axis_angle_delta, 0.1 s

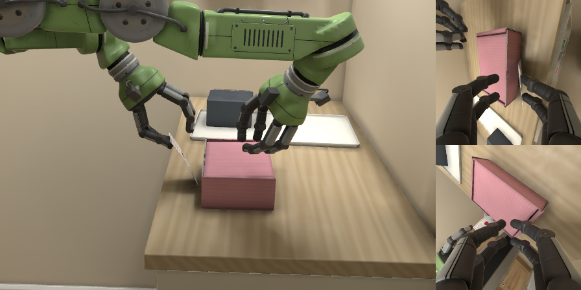R 515 -181 132, -28 52 -81, 13 -81 -57, 7, tips 18 -11 146, 18 12 147, -18 11 147, -18 -11 146. L 411 -48 115, 61 -22 -77, -72 25 -64, 34, tips 18 27 146, 18 -24 146, -18 -23 146, -18 33 146. Base. Camera 119 -1111 481, 31 89 -34, 95 -32 3

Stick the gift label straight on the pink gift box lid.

right position: 0.0 0.0 0.0; gripper: 0.6; thumb: 0.0 0.0 0.0; index: 0.0 0.0 0.0; middle: 0.0 0.1 0.0; ring: 0.0 0.0 0.0
left position: 0.0 0.0 0.0; gripper: 3.4; thumb: 0.0 -0.1 0.0; index: 0.0 0.1 0.0; middle: 0.0 0.1 0.0; ring: 0.0 -0.1 0.0
base: 0.0 0.0 0.0
